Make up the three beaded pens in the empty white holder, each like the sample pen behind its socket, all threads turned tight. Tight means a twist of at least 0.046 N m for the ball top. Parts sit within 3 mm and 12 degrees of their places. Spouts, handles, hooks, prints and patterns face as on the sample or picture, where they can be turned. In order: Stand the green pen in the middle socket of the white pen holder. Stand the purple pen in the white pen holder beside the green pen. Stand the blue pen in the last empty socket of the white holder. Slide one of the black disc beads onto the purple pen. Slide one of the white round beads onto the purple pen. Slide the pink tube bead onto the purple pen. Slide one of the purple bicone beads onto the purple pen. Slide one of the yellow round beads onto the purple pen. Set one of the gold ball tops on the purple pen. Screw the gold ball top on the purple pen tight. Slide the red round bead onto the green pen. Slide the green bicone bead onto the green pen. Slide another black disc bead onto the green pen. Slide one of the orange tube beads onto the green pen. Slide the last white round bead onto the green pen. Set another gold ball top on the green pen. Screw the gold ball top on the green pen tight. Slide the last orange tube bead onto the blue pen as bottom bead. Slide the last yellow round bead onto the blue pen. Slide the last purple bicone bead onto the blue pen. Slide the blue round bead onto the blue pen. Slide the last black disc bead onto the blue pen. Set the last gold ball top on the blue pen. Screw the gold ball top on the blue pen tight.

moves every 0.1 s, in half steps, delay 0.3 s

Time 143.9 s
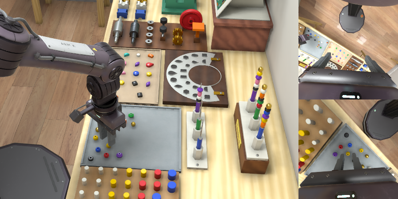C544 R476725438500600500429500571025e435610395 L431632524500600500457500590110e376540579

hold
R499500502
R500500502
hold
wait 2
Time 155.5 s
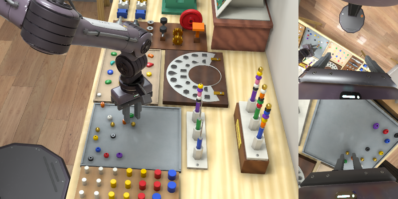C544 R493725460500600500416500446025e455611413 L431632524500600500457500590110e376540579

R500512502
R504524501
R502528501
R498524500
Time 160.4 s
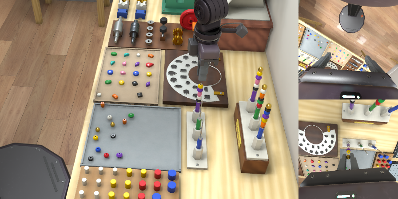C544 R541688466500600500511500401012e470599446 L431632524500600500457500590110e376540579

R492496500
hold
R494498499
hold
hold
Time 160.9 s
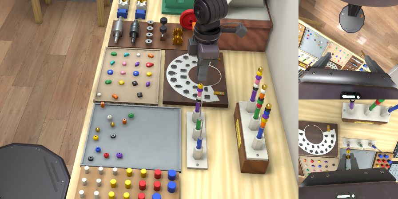C544 R541687466500600500511500401012e470599445 L431632524500600500457500590110e376540579

hold
R498504500
R500510500
R500512500
R498512500
R496512501
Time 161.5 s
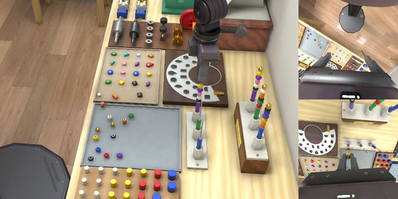C544 R541689465500600500511500401012e471600447 L431632524500600500457500590110e376540579

R494510501
R494508501
R494506499
R494504499
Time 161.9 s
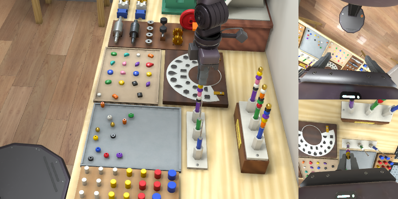C544 R542692465500600500511500401012e471602447 L431632524500600500457500590110e376540579

R494504499
hold
hold
hold
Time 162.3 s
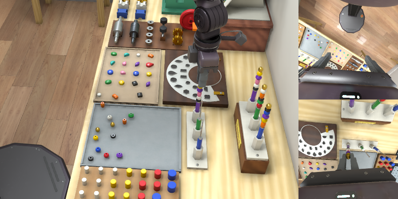C544 R541693465500600500511500401012e471602447 L431632524500600500457500590110e376540579

hold
hold
R496502501500544500500
R496502501500588500500
R494502499500602500500e500516508
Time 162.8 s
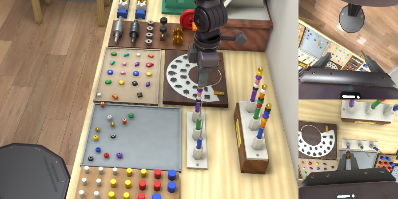C544 R541693465500600500511500401012e471602447 L431632524500600500457500590110e376540579

R494502499500604500500
R496502499500604500500
R494502499500604500500e504514509
R494502499500604500500
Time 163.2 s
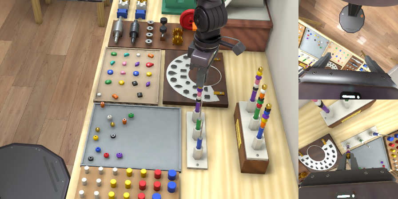C544 R542693465501600500442500419012e471605447 L431632524500600500457500590110e377539579

R494502499500604500500e504506509
R494502501500604500500e503500512 Le500506498
R494502501500604500500
R494502499500604500500e504508507
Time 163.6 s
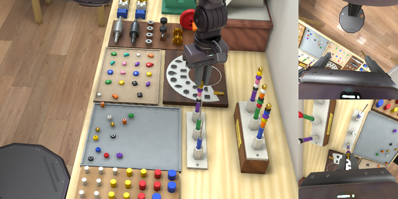C544 R542693465500600500401500484012e471606447 L431632524500600500457500590110e377539579

R496502499500604500500e503500512
R496502499500604500500
R494502499500604500500e504506509
R494502499500604500500
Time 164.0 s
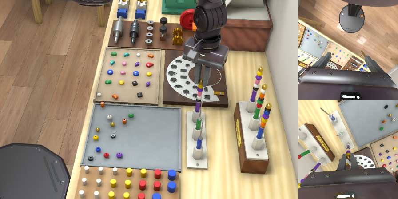C544 R542693466500600500425500567012e471606447 L431632524500600500457500590110e376539579

R494502499500604500500e504506509
R494500499500604500500e502500508
R494500501500602500511
R494500501500602500500
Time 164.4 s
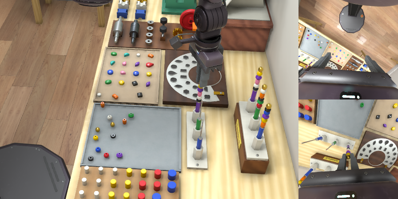C544 R542693466500600500486500599012e471606447 L431632524500600500457500590110e377539579

R496500499500588500500
R494500499500514500500
R494500501500434500500
R494496501500398500500e502484510
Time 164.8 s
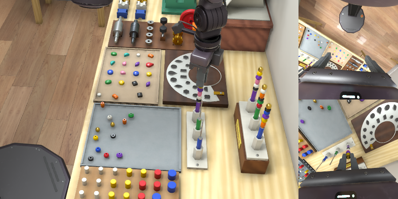C544 R542693465500600500557500582012e471608448 L431632524500600500457500590110e376540579

R494496501500392500500
R494496499500394500500
R494498501500394500500
R494498501500392500500
